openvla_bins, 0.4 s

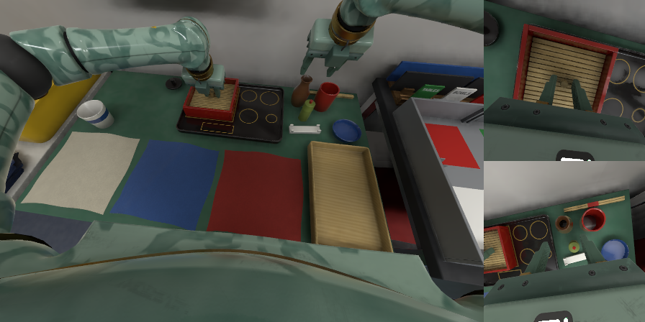R 199 -240 425, 3 6 100, 99 10 -3, 59. L -101 -232 550, 5 8 100, 99 13 -6, 30. Base. Head 6 64. Camera 439, 0 -44 -90

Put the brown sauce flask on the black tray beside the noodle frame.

128 126 136 128 128 128 130 126 120 108 128 128 128 76 128 128 128 128 128
